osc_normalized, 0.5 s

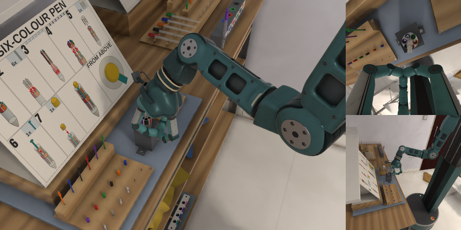R 430 -51 108, 2 10 -99, -80 -60 -7, 1, tips 0 -9 135, 7 4 135, -7 4 136. Base. Camera 146 419 760, 32 -61 -73, -89 -46 0

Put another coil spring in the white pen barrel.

[0.027, -0.312, 0.170, 0.112, 0.008, -0.531, 1.00, 0.000, 0.000, 0.000, 0.000, 0.000, 0.000, 0.000, 0.000, 0.000, 0.000, 0.000, 0.000]
